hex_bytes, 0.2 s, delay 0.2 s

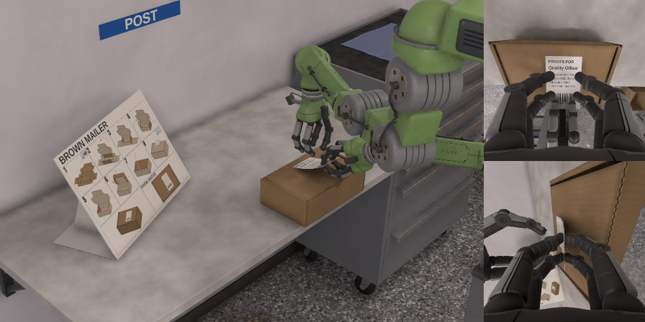R 242 1037 1732, -60 55 59, 39 84 -39, 0, tips 19 -5 145, 18 4 145, -18 4 145, -18 -6 145. L 197 1014 1777, 4 100 -4, 70 0 71, 30, tips 18 23 146, 18 -23 147, -18 -23 147, -18 23 146. Base. Camera 1161, 0 51 86, 100 0 0

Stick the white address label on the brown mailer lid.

7FA82780D7857E57F9FFF8008008008008008008008008008008008008068028E6800800800C35800800800800800800800800800800800800800800800
